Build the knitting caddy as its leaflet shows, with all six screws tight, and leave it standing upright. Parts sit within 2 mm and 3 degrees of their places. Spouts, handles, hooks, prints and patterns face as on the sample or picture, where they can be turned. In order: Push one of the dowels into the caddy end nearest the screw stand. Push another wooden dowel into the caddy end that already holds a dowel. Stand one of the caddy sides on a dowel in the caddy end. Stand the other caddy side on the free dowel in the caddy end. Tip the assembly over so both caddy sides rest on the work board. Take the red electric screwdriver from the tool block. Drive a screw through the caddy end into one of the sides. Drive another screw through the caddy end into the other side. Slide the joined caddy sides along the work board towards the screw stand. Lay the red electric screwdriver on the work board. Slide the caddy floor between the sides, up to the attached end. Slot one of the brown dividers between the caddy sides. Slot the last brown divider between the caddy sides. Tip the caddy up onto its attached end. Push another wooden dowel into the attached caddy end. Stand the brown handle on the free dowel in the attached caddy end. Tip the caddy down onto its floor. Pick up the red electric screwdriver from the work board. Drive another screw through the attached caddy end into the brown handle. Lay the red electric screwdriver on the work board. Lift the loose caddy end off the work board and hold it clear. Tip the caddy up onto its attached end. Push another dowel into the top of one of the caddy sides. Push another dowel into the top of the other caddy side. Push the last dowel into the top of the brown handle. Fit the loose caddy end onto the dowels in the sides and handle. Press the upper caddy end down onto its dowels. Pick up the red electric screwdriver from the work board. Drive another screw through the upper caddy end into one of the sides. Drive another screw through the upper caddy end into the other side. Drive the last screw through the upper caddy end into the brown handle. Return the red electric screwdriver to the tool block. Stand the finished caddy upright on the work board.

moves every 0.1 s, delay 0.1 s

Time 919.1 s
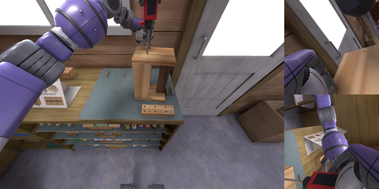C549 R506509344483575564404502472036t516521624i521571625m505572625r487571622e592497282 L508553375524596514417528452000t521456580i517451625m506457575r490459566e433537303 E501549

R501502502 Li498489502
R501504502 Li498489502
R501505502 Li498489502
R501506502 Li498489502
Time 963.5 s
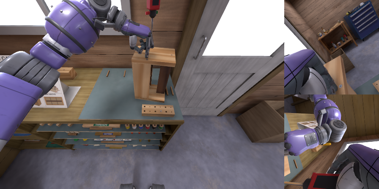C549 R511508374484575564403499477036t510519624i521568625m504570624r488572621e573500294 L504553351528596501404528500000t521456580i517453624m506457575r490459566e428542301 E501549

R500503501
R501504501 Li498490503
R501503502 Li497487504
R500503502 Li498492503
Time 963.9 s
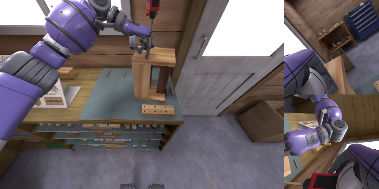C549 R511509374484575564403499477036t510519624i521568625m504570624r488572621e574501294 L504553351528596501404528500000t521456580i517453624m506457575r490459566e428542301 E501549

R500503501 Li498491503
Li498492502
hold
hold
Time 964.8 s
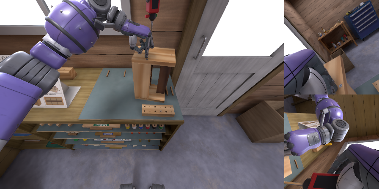C549 R510510374484575564403499477036t510519624i521568625m504570624r488572621e574501294 L504553351528596501404528500000t521456580i517453624m506457575r490459566e428542301 E501549

R502506502
R501506501 Li498490503
R501505501
R501504502
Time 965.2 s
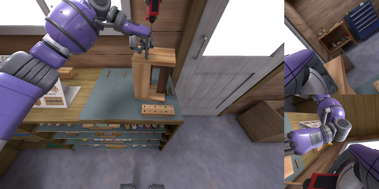C549 R510513374484575564403499477036t510519624i521568625m504570624r488572621e576503294 L504553351528596501404528500000t521456580i517453624m506457575r490459566e428542300 E501549

Li498492502
hold
Li498491503
hold
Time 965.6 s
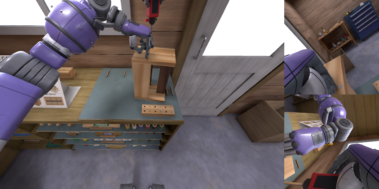C549 R511513374484575564403499477036t510519624i521568625m504570624r488572621e576503294 L504553351528596501404528500000t521456580i517453624m506457575r490459566e428542300 E501549

hold
R501500501 Li498490503
hold
Li498490503
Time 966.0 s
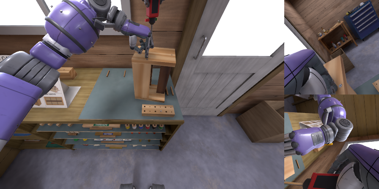C549 R510513374484575564403499477036t510519624i521568625m504570624r488572621e576503294 L504553351528596501404528500000t521456580i517453624m506457575r490459566e428542301 E501549

R501502502 Li498491502
R502503502t504538488
R502503502 Li498489503
R502503502 Li498488503
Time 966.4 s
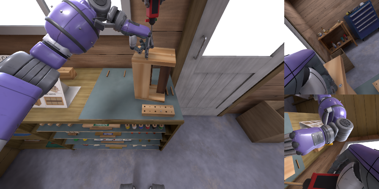C549 R511514374484575564403499477036t510519624i521568625m504570624r488572621e576503294 L504553351528596501404528500000t521456580i517453624m506457575r490459566e428543300 E501549

R502504502
R502505502 Li498489503
R502506503 L503515501
hold
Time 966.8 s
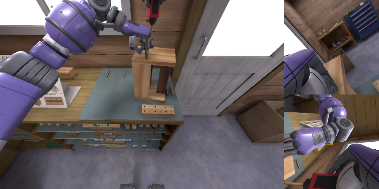C549 R511514374483575564403498477036t509518624i521568624m504570624r488572621e577504294 L504553351528596501404528500000t521456580i517452625m506457575r490459566e428543301 E501549

R502506503
R502506503
hold
hold
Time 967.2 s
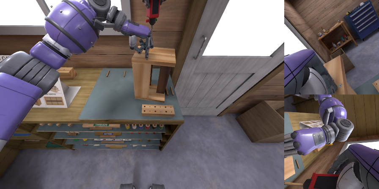C549 R511514374483575564403498476035t508518624i521568624m504570624r488573621e577504294 L504553351528596501404528500000t521456580i517452625m506457575r490459566e428543301 E501549

R502507503t507539488
hold
hold
R502507504 Li498491502
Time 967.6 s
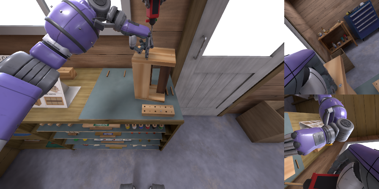C549 R511514374483574565403498476035t508518624i521568624m504570624r488572621e577504294 L504553351528596501404528500000t521456580i517452625m506457575r490459566e428543301 E501549

hold
Li498492502
Li498492502
Li498491503
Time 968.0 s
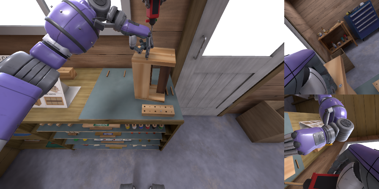C549 R511514374483574565403498476035t508518624i521568624m504570624r488572621e577504294 L504553351528596501404528500000t521456580i517451624m506457575r490459566e428543301 E501549

Li498492502
hold
Li499494502
Rt508539488i500482494 Li499495502
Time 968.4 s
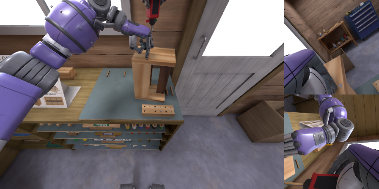C549 R511514374483574565403498476035t508518624i521568624m504570624r488572621e577504294 L504553351528596501404528500000t521456580i517451624m506457575r490459566e428543301 E501549

Li499496501
Li499497501
Li499498501
hold
